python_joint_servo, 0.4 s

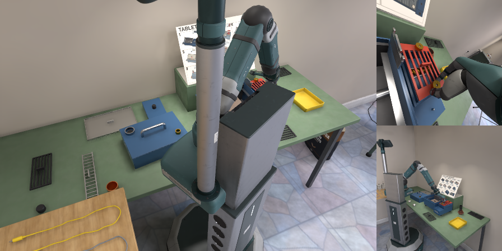R joints 84 38 109 -4 -2, 134 -575 156, -2 -1 -100, 13 -99 1, 12, tips 15 27 125, 15 63 126, 7 45 70. Torso joints 650. Base. Camera -328 499 960, 52 -51 -69, -72 -69 -3
arm.servo_j([1.466, 0.658, 1.897, -0.066, -0.035])
arm.gripper.move(0.012)
arm.move_thumb(0.015, 0.027, 0.125)
arm.move_index(0.015, 0.063, 0.126)
arm.move_middle(0.007, 0.045, 0.070)
torso.move(0.650)
base.move(0.000, 0.000, 0.000)

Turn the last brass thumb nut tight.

arm.servo_j([1.467, 0.657, 1.897, -0.065, -0.034])
arm.gripper.move(0.015)
arm.move_thumb(0.005, 0.026, 0.125)
arm.move_index(0.026, 0.064, 0.126)
arm.move_middle(0.007, 0.045, 0.069)
